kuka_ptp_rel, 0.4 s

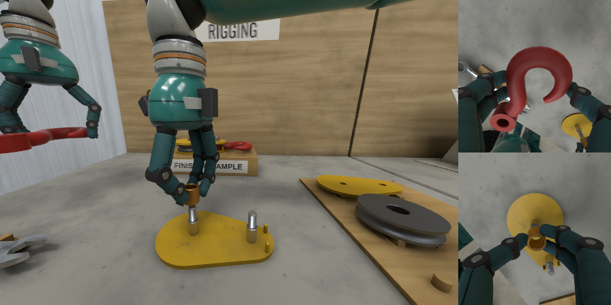R joints 104 24 -77 90 -83 86 -70, 397 77 70, 0 0 -100, 92 -38 0, 14, tips 0 -16 144, 12 14 146, -12 16 146. L joints 75 76 -45 95 -86 105 -13, 470 349 140, -1 -1 -100, 64 -77 0, 68, tips 0 47 145, 12 -39 147, -12 -38 147. Torso joints 478. Base. Head 4 14. Camera 201 7 175, 97 7 -24, 7 -100 0

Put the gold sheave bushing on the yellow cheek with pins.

R: PTP_REL {A1 -0.82, A2 -0.38, A3 -0.64, A4 0.14, A5 -0.91, A6 -0.76, A7 0.26}
R: GRIP(0.0)
L: GRIP(53.5)
